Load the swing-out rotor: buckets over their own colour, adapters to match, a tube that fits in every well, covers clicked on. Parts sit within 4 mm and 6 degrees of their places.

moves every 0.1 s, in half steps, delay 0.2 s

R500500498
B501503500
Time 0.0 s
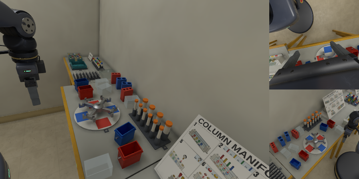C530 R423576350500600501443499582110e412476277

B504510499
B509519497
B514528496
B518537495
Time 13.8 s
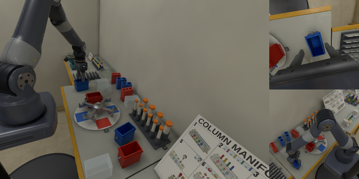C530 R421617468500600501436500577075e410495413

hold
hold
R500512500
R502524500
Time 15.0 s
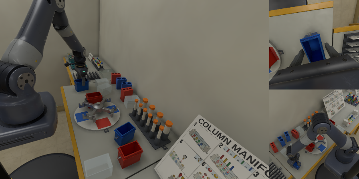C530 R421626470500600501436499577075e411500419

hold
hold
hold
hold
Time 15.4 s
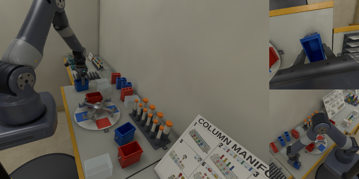C530 R421626470500600501436499577059e411500419

R500498498500500500493
R500498498500500500504
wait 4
R500468498
R500436498
R500412500
R500408498
R503428492500508500500
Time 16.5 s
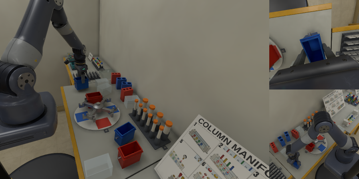C530 R421618469500600501436499577059e409494412

R505462484500518500500
R508484479500528500500
R511488473500534500500
R514488459500534500500
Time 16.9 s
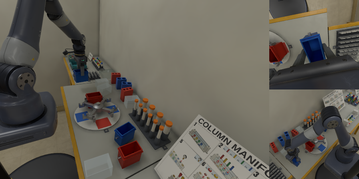C530 R421606468500600501441499581059e409490406

R519486446500534500500
R524486436500536500500
R524488432500538500500
R525488430500538500500
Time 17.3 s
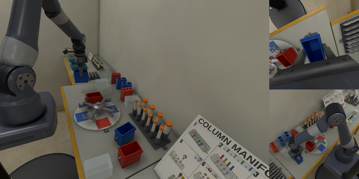C530 R425603458500600501466499594059e410485397

R527488428500538500500
R527490428500538500500
R525490428498538500500
R525490430498538500500
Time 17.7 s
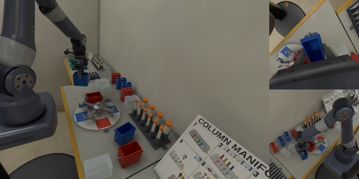C530 R430601445500600501491499600059e410482389

R526490432500538500500
R527490430500538500500
R525490428500538500500
R525490430500538498500
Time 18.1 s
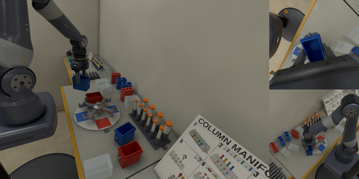C530 R435600430500600501520499598059e410479379

R525492430498540498500
R527494430498540500500
R526494432500536500500
R524494434500536500500
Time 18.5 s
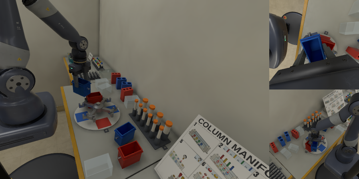C530 R442598413501600501551499586059e407476368

R524496436500538500500
R519498451498534500500
R513500465498534500500
R510502475500532500500
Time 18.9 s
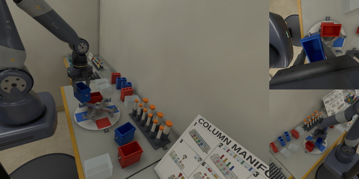C530 R447598400500600501573499569059e404476363

R508508479500528500500
R505524486500516500500
R500538496500504500500
R500536500
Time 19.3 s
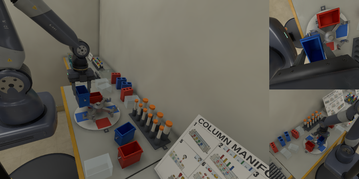C530 R449600394500600500586499551059e406476363

R500522500
R500508498
hold
hold
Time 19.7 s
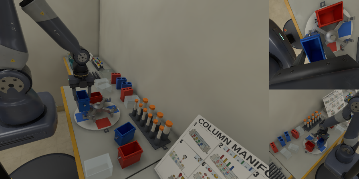C530 R449606394500600500586500551059e412477367

hold
R500500500
R500506502500502500500
R500510500
R500514500
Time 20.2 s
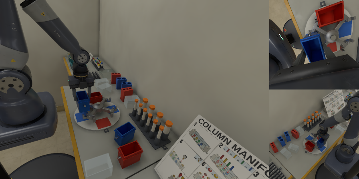C530 R449607394500600500586499551059e413477368

R500520498
R500528498
R500534498
R500538500
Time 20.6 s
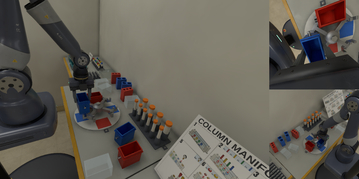C530 R449612394500600500587500550059e418479372

R500536500
R500530500
R498522498
R498514498
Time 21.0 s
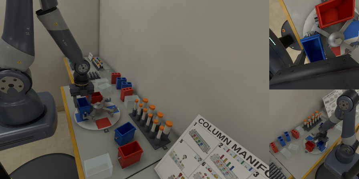C530 R450620395500600500587499550059e427482378

R500506498
R500502498
R500500498
hold
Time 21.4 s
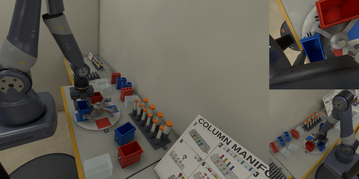C530 R449623394500600500587499550059e430484380

R500498500
hold
hold
hold
R500500498500500500511
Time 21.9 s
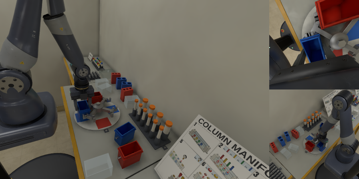C530 R449624395500600500587499550059e430484380

hold
hold
hold
hold
hold
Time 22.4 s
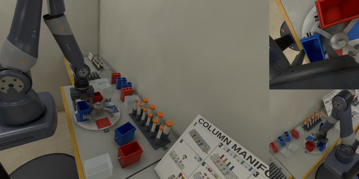C530 R450624394500600500587499550070e430484380

R498472500
R500446498
R507442493
R515456485500500500539
R539472465
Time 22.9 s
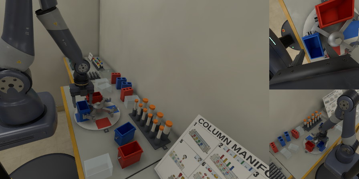C530 R450615394501600500587499550070e421480374

R565488448
R578498435
R581502431
R583504429
